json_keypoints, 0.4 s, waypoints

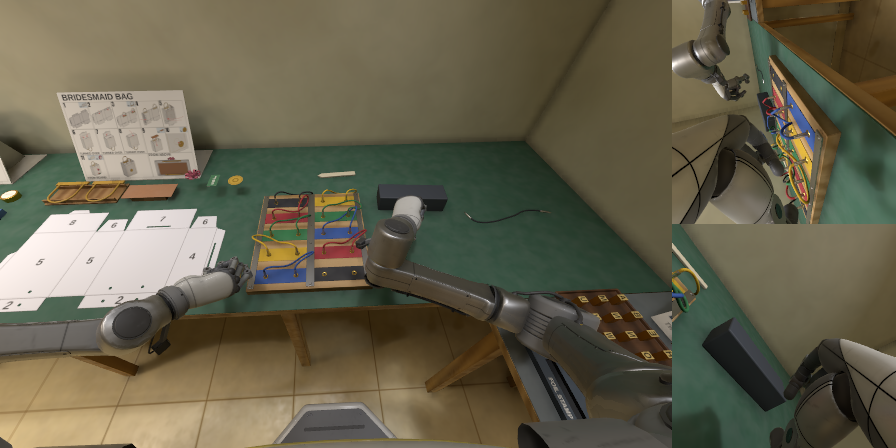R 595 -234 100, 28 -52 -81, 89 -18 42, 20, tips 16 25 122, 17 76 124, 7 47 80, -11 43 71. L 480 245 82, 87 9 -49, -10 99 0, 20, tips 15 -25 123, 17 -76 124, 7 -47 80, -11 -44 71. Base. Head -2 49. Camera 132 -2 630, 66 -3 -75, -4 -100 0
{"right": {"points": [561.5, -172.1, 196.8, 577.4, -230.2, 91.1, 613.1, -237.6, 108.2], "thumb": [15.5, 25.1, 122.0], "index": [17.3, 76.0, 123.7], "middle": [6.6, 47.1, 80.0], "ring": [-10.6, 43.2, 71.3]}, "left": {"points": [375.3, 234.0, 139.9, 477.6, 264.5, 81.6, 481.7, 224.9, 81.7], "thumb": [15.5, -25.1, 122.5], "index": [17.1, -75.6, 123.8], "middle": [6.9, -46.6, 79.7], "ring": [-10.8, -43.6, 71.3]}, "base": [0.0, 0.0, 0.000], "head": [-0.040, 0.848]}

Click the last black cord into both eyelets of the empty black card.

{"right": {"points": [618.9, -284.1, 211.1, 617.8, -315.6, 93.6, 647.8, -338.8, 106.4], "thumb": [15.9, 24.9, 121.6], "index": [17.0, 76.8, 123.4], "middle": [6.3, 47.5, 79.2], "ring": [-10.6, 43.2, 71.4]}, "left": {"points": [375.3, 233.9, 139.9, 477.6, 264.4, 81.5, 481.8, 224.7, 81.7], "thumb": [15.9, -24.9, 122.6], "index": [17.0, -75.5, 123.8], "middle": [6.9, -46.6, 79.8], "ring": [-10.8, -43.6, 70.8]}, "base": [-0.1, 0.1, 0.000]}
